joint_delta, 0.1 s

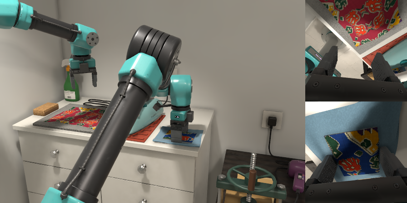R joints -15 45 86 -23 57 -73, 697 -137 15, 0 0 -100, 98 21 0, 94. L joints -14 23 94 -21 69 75, 598 248 183, 0 0 -100, 80 -60 0, 73. Camera -234 -588 485, 81 50 -31, 52 -85 -1

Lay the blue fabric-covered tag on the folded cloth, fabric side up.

R494487487508527493500 L521501500493496454500
